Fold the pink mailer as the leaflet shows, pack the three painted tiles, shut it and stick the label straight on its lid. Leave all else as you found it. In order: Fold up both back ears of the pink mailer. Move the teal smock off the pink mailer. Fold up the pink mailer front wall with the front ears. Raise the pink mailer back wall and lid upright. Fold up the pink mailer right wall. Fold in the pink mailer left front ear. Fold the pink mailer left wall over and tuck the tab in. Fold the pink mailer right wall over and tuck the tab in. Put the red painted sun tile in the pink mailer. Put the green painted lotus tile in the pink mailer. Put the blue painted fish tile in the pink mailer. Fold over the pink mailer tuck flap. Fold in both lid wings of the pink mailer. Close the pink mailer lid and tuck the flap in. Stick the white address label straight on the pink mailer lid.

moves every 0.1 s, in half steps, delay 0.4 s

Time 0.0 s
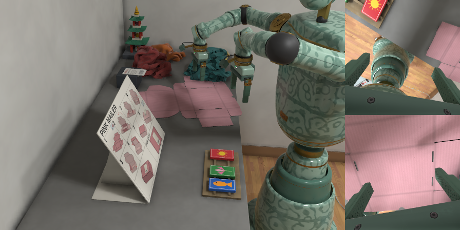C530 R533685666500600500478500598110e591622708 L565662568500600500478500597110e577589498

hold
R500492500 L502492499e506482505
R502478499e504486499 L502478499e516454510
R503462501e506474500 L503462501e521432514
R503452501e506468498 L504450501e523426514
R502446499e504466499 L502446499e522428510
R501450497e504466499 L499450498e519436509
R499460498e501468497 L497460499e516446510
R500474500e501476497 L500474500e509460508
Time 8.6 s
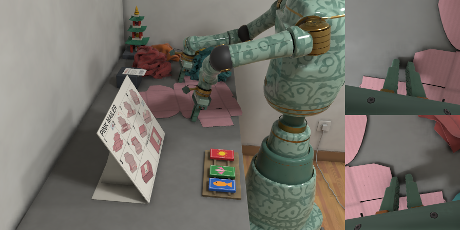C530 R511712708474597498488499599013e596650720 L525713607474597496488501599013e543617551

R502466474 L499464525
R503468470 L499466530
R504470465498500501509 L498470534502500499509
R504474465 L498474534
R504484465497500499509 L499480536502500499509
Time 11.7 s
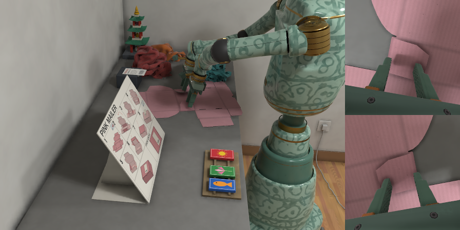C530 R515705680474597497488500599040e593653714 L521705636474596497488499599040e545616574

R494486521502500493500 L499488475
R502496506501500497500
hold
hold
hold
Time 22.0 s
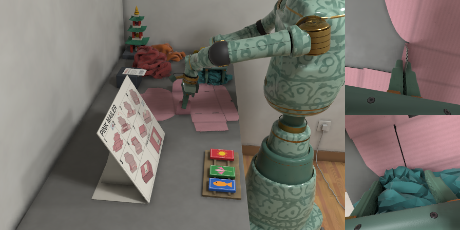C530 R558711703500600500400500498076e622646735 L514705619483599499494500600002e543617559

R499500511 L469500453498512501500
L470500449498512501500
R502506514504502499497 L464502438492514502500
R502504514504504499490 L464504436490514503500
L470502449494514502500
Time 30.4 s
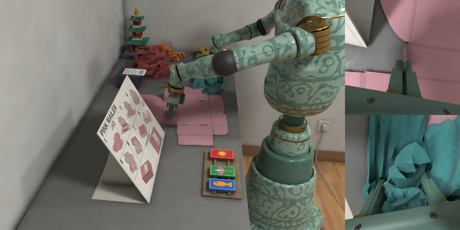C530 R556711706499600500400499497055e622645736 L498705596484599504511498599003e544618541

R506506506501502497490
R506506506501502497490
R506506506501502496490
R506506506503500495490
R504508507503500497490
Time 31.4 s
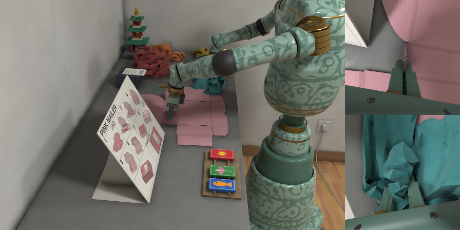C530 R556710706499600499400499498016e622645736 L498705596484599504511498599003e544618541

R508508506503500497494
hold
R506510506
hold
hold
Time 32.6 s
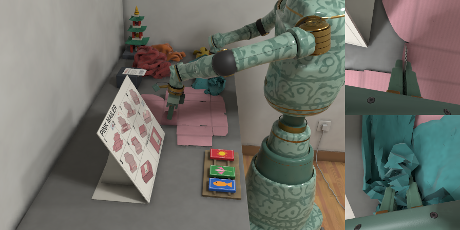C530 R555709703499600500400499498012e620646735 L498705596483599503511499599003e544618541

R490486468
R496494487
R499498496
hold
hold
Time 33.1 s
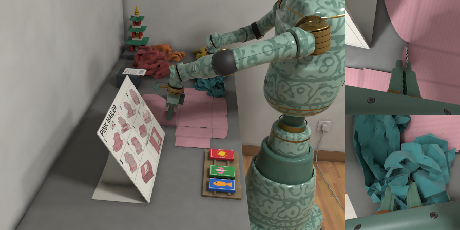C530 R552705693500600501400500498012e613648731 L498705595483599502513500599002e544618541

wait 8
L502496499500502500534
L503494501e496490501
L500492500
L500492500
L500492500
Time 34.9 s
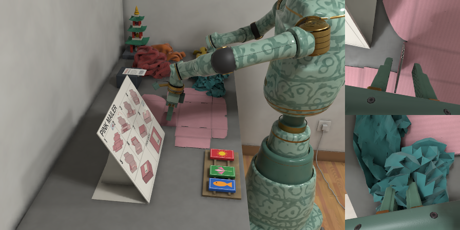C530 R551705692500600500400500498012e613649731 L498703595483599502513500599036e544615540

L525464526499522498520
L524486524499532498500
L522496525499538498500
L522496525499538498500
L524496524500536500500
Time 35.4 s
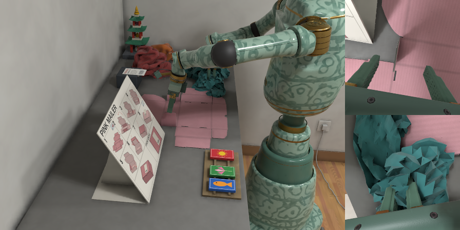C530 R551705692500600500400500498012e613649731 L501690599483598503520500598089e543607538

L524496522500536500500
L524496522497536499500
L524496524497536499500
L524496524499538498500
L524496522499538498500e499498509
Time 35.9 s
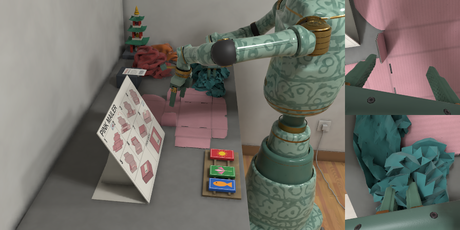C530 R551705692500600500400500498012e613649731 L507688605485599508552500585090e543608538

L524496522500536500500
L522496523500536500500
L524498522499538498500
L524496522499536498500
L524496522500536500500
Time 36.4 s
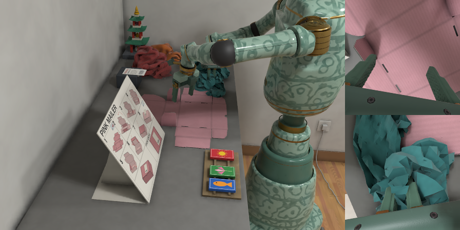C530 R551705692500600500400500498012e613649731 L514688612490599511579501561090e542609541

L524496522500536500500
L524496522499536498500
L524496522499538498500
L524498522500536500500
L524500524500536500500
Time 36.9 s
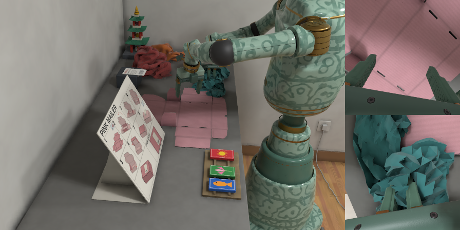C530 R551705692500600500400500498012e613649731 L520687619495599514596501527090e542610544

L526502532501536497500
L529506541503536497500
L533514553507536496500
L536518562510534497500
L537522566511534496500
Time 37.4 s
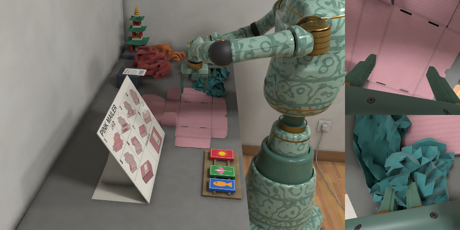C530 R551705692500600500400500498012e613649731 L526686625501599514600500495090e542613549

L537522566511534495500
L536522564511534495500
L536522564511534496500
L538522564511534496500
L538524564511534495500
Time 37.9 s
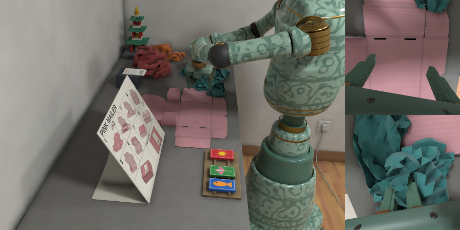C530 R551705692500600500400500498012e613649731 L535691641510597520592498462090e544621562

L536540562509524495500
L536556556506514498500
L529562539
L517560520501500502500e534524536
L506550506e524516524
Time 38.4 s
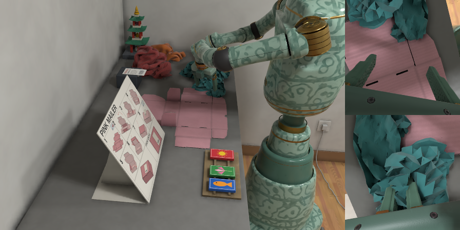C530 R551705692500600500400500498012e613649731 L545698659523594524575499434090e552631579

L502536499
L499518498
hold
hold
hold
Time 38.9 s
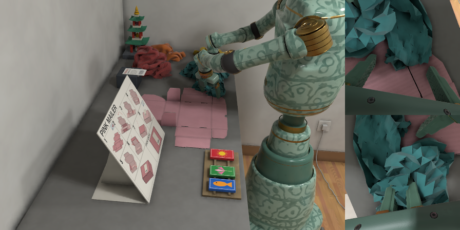C530 R551705692500600500400500498012e613649730 L551713666524594525572500431089e560637588

L501514496
hold
hold
hold
hold
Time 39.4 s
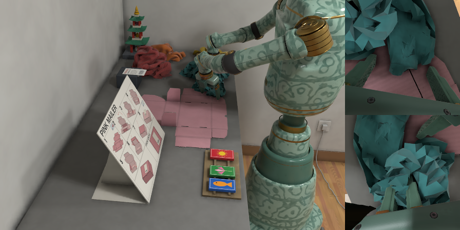C530 R552705692500600500400500498012e613649730 L550713667523594526572501431090e560637588

hold
hold
hold
hold
hold
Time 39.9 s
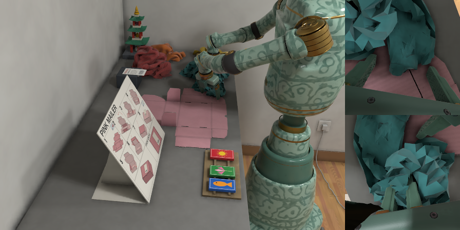C530 R552705692500600500400500498012e613649730 L550713667523594526572501431090e560637588

hold
hold
hold
hold
hold
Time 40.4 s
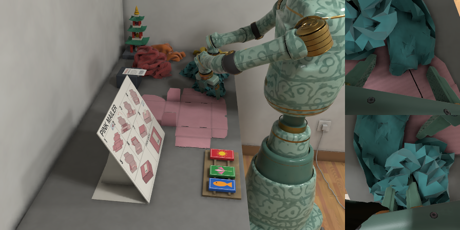C530 R552705692500600500400500498012e613649730 L550713667523594526572501431090e560637588

hold
hold
hold
hold
hold
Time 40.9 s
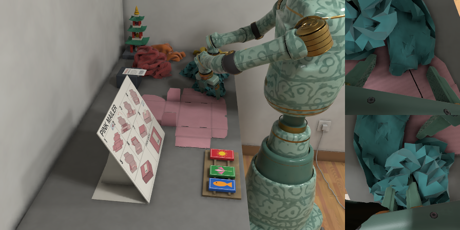C530 R552705692500600500400500498012e613649730 L550713667523594526572501431090e560637588

hold
hold
hold
hold
hold
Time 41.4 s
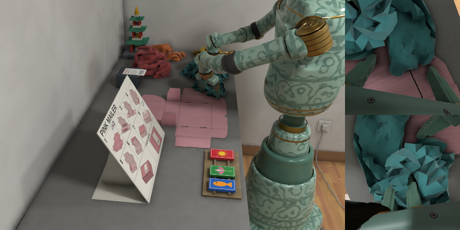C530 R552705692500600500400500498012e613649730 L550713667523594526572501431090e560637588

hold
hold
hold
hold
hold
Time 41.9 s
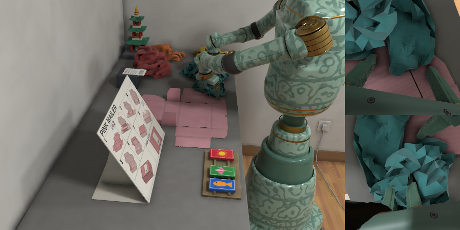C530 R552705692500600500400500498012e613649730 L550713667523594526572501431090e560637588

hold
hold
hold
hold
hold
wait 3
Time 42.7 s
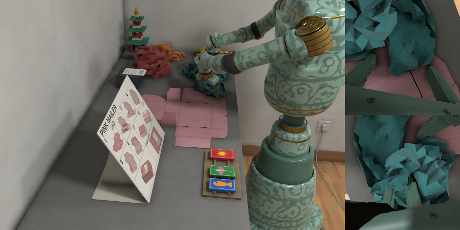C530 R552705692500600500400500498012e613649730 L550713667523594526572501431090e560637588

hold
R499496498498500501500
R500476492492500500500
R498454486486500502500e504486511
R497442484482500501500e502482514
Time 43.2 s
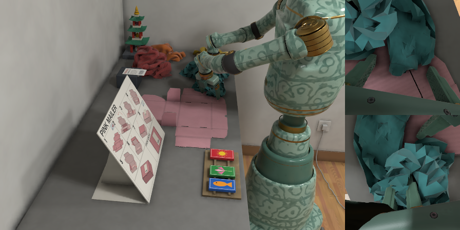C530 R552705692500600500400500498012e613649730 L550713667523594526572501431090e560637588

R499440484482500501500
R497440482482500501500
R497444484484500501500
R499464490490500501500
R497484499496500501500
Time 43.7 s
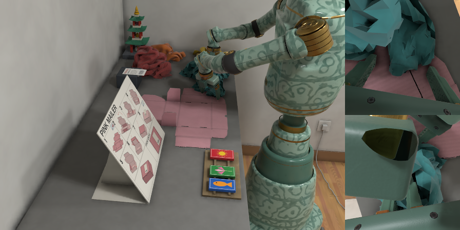C530 R552695689498599489400498498012e613645734 L550713667523594526572501431090e560637588

hold
hold
hold
R498472494
R498452488
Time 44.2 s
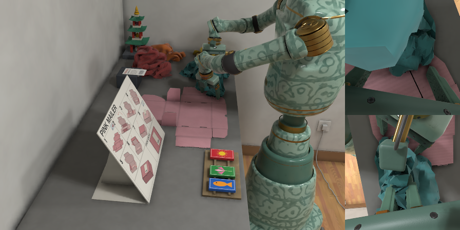C530 R551686686498598480400497498012e613642736 L550712667522594527573502431089e560637587

R498462492
R498474501
hold
R500494500
hold
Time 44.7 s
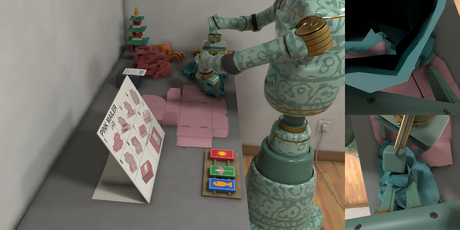C530 R551680684497598480400497498011e611639737 L550712667521594528572504431090e559637587

R500488500
R499468498
R499458496
R499472496
hold
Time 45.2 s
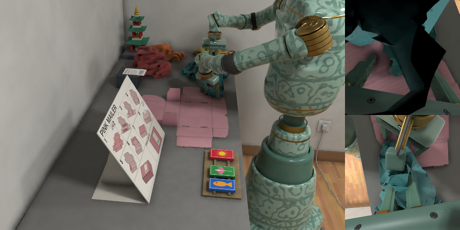C530 R551678684497598480400497498011e610638737 L550712667522594527572503431090e559637587

R499494503
hold
hold
R499480503
R499460503
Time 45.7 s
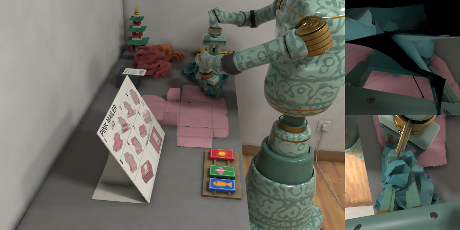C530 R551674684497598480400497498011e608635738 L550712667521594528573504431089e559637586

R500460500
Re496498499
hold
hold
hold
hold
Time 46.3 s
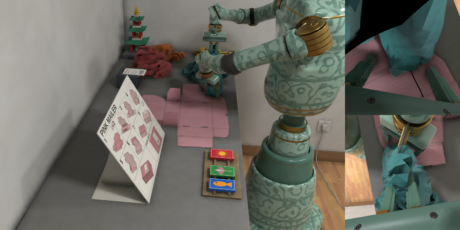C530 R551669683497598480400497498011e607633738 L550711667521593529573505432089e559636586

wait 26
R497472503
R497456503
R497464503
R499478503500500500500
hold
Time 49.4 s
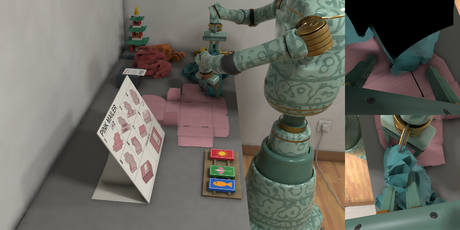C530 R551667684497598480400497498011e606633738 L550711668521593529572505431089e559636586

hold
hold
R497472503
R494458502
R496464501
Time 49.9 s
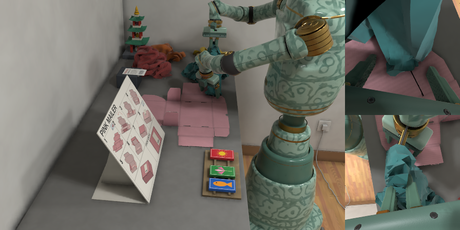C530 R551664684498598480400497498011e605631739 L550711668521593530572506431089e558637586

R499478503
hold
hold
hold
hold
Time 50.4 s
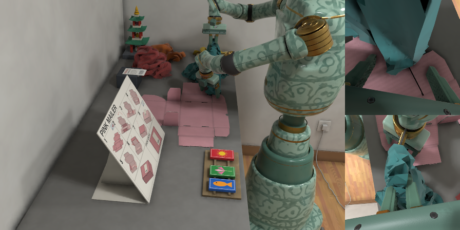C530 R550659684497598479400497498011e603628739 L550712667522593529572505431090e559637586

hold
hold
hold
hold
hold
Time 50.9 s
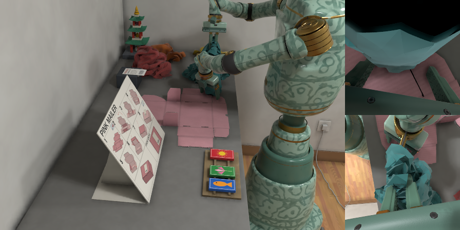C530 R550658684497598480400497498011e603627740 L550713667522594526573502431090e560637588

hold
hold
hold
hold
hold
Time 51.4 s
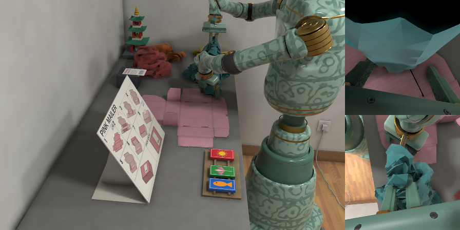C530 R550658684497598480400497498011e603627740 L550713667522594526573502431090e560637588

hold
hold
hold
hold
hold
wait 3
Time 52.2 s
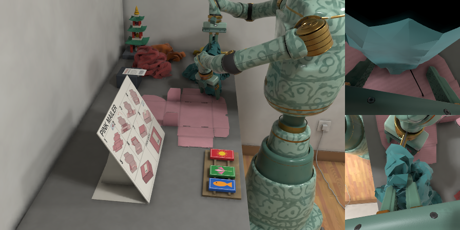C530 R550658684497598480400497498011e603627740 L550713667523594526572501431090e560637588

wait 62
R500492527
R501486556
R500484567
R500492561
R499498538
hold
hold
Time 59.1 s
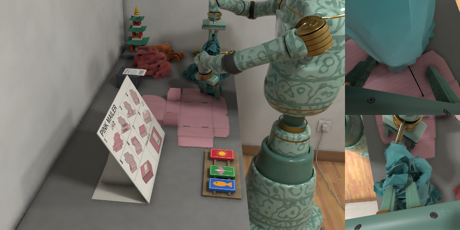C530 R550655694497598479400497498011e608624743 L550713667523594526573501431090e560637588

hold
hold
hold
R500500500
hold
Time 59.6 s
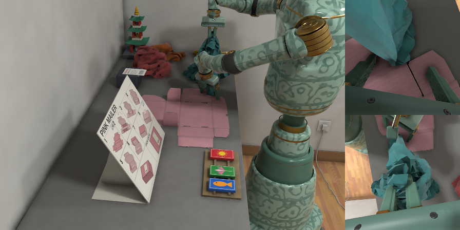C530 R550655698497598479400497498011e611622744 L550713667523594526573501431090e560637588

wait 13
R501484496
R501468491
R501462489
R501464489
R500476494
R500488500
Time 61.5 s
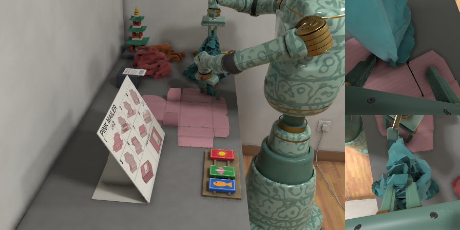C530 R550652697497598480400497498011e610621745 L550713667523594526572501431090e560637588

hold
hold
hold
R500476500
R500456500
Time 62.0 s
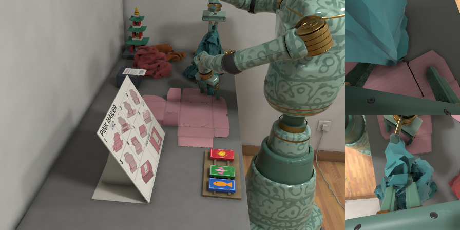C530 R550647696497598479400497498011e608618745 L550713667523594526572501431090e560637588

R501466502
hold
hold
hold
hold
R500476500
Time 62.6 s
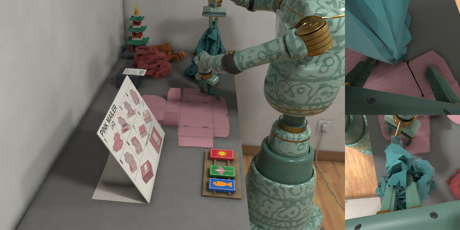C530 R550642696497598479400497498011e607615745 L550713667523594526573501431090e560637588

R500460500
R499468503
hold
R501484504
hold
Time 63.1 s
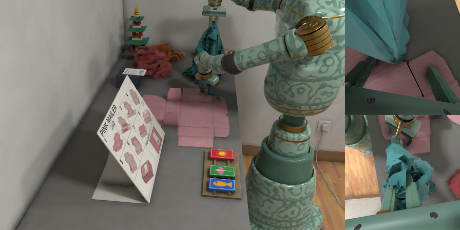C530 R550639696497598479400497498011e606613745 L550713667523594526573501431090e560637588

R501488504502500499500
hold
hold
hold
R499470503
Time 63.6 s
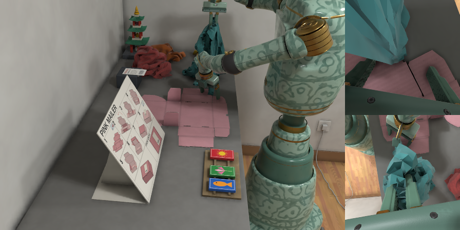C530 R550637696497598479400497498011e605612745 L550713667523594526573502431090e560637588

R499454503
R501464502
R501480504
hold
hold
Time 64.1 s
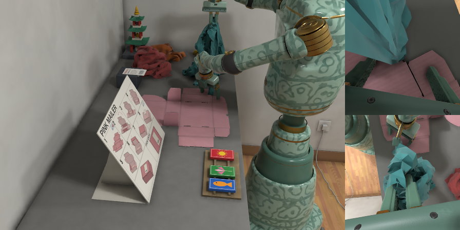C530 R550634696498598479400497498011e604610745 L550712667523594527573502431090e560637588

hold
hold
hold
hold
hold
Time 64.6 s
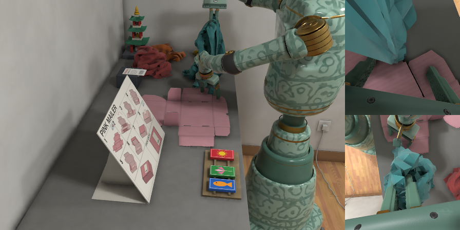C530 R550632695498598479400498498011e604609745 L550712668523594527573502432090e560637588

hold
hold
hold
hold
hold
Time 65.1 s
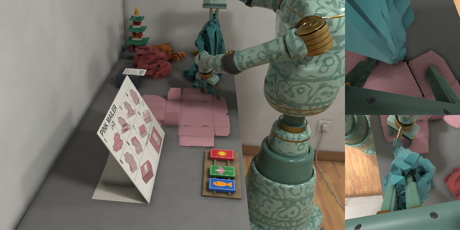C530 R550632695498598479400498498011e604609745 L550712668523593527573502432090e560637588

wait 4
R511482515
R523478526e529494514
R528476531e536492514
R526476532e536486514
R517478522502500499495e524486509
Re508492504
hold
hold
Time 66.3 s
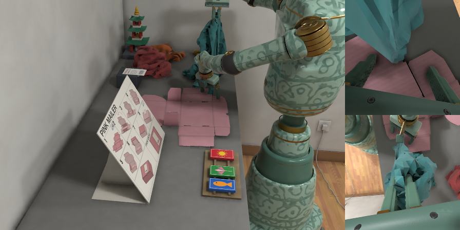C530 R555630700497598479400497498010e611608747 L550712668523593527573503431090e560636588

hold
hold
hold
R516482526
R531480545
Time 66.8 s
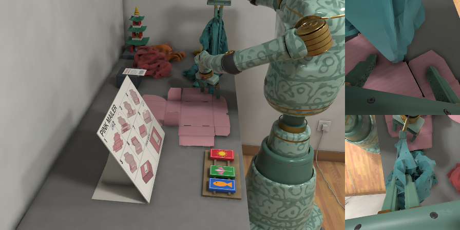C530 R556630701498598479400497498009e612608748 L550712668523593528573503431090e560637588

R526480538
hold
hold
hold
hold
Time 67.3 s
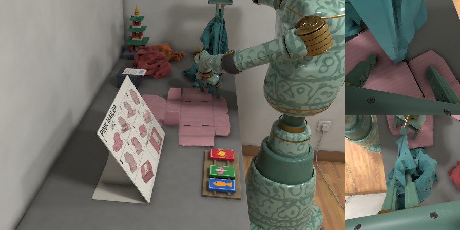C530 R560629706498598478400497498009e618606750 L550711668522593528573503432090e559636587

R511480528
R516478545
R514480538
hold
R502482514
